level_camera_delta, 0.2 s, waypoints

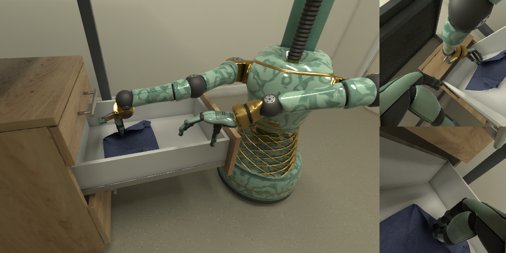R -242 452 586, -2 100 2, -52 -3 85, 0, tips 13 30 105, 19 40 105, 4 40 105. L 37 337 413, -45 89 -1, 89 45 2, 81, tips 13 10 103, 18 -89 104, 3 -89 105. Camera 820, 3 59 81, 100 -4 0

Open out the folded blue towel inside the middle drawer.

R481495520505484503500t501514495i498491496m500497498 L500500500
